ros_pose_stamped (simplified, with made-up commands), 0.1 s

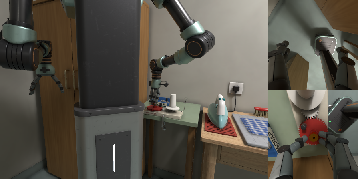R 265 -364 76, -1 1 -100, -63 78 1, 30, tips 0 -24 145, 12 23 147, -12 23 147. L 350 258 159, 0 0 -100, 0 -100 0, 126, tips 0 75 145, 12 -74 147, -12 -74 147. Base. Camera -566 83 315, 93 -34 -17, -34 -94 2
right_pose: {position: {x: 0.2646, y: -0.3645, z: 0.0755}, orientation: {x: 0.335, y: -0.942, z: -0.008, w: 0.000}}
right_gripper: {position: 0.0300}
right_thumb: {thumb_x: 0.0000, thumb_y: -0.0239, thumb_z: 0.1455}
right_index: {index_x: 0.0115, index_y: 0.0231, index_z: 0.1471}
right_middle: {middle_x: -0.0115, middle_y: 0.0232, middle_z: 0.1469}
left_pose: {position: {x: 0.3495, y: 0.2579, z: 0.1585}, orientation: {x: -1.000, y: -0.001, z: 0.001, w: 0.001}}
left_gripper: {position: 0.1261}
left_thumb: {thumb_x: 0.0000, thumb_y: 0.0752, thumb_z: 0.1454}
left_index: {index_x: 0.0115, index_y: -0.0741, index_z: 0.1465}
left_middle: {middle_x: -0.0115, middle_y: -0.0741, middle_z: 0.1465}
base: {forward: 0.0000, left: 0.0000, turn_left: 0.000}

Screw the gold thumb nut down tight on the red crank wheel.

right_pose: {position: {x: 0.2649, y: -0.3636, z: 0.0757}, orientation: {x: 0.545, y: -0.838, z: -0.008, w: 0.002}}
right_gripper: {position: 0.0301}
right_thumb: {thumb_x: 0.0000, thumb_y: -0.0243, thumb_z: 0.1455}
right_index: {index_x: 0.0115, index_y: 0.0232, index_z: 0.1470}
right_middle: {middle_x: -0.0115, middle_y: 0.0234, middle_z: 0.1469}
left_pose: {position: {x: 0.3496, y: 0.2580, z: 0.1585}, orientation: {x: -1.000, y: -0.001, z: 0.000, w: 0.001}}
base: {forward: 0.0000, left: 0.0001, turn_left: 0.000}
